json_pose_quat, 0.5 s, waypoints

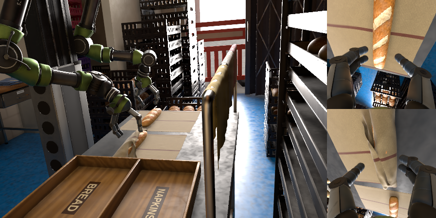R 262 -110 75, 24 0 -97, -97 0 -24, 78, tips 0 -48 146, 12 47 146, -12 47 147. L 218 267 86, 21 0 -98, -98 0 -21, 60, tips 0 39 145, 12 -38 147, -12 -38 146. Base. Camera 717 -1063 470, -29 91 -29, 96 28 -8
{"right": {"position": [0.262, -0.110, 0.075], "rotation": [0.086, -0.700, 0.704, -0.085], "gripper": 0.078, "thumb": [0.000, -0.048, 0.146], "index": [0.012, 0.047, 0.146], "middle": [-0.012, 0.047, 0.147]}, "left": {"position": [0.218, 0.267, 0.086], "rotation": [0.075, -0.703, 0.703, -0.076], "gripper": 0.060, "thumb": [0.000, 0.039, 0.145], "index": [0.012, -0.038, 0.147], "middle": [-0.012, -0.038, 0.146]}, "base": [0.000, 0.000, 0.000]}

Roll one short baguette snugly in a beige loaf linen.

{"right": {"position": [0.266, -0.111, 0.030], "rotation": [0.087, -0.703, 0.701, -0.085], "thumb": [0.000, -0.049, 0.146]}, "left": {"middle": [-0.012, -0.039, 0.146]}}
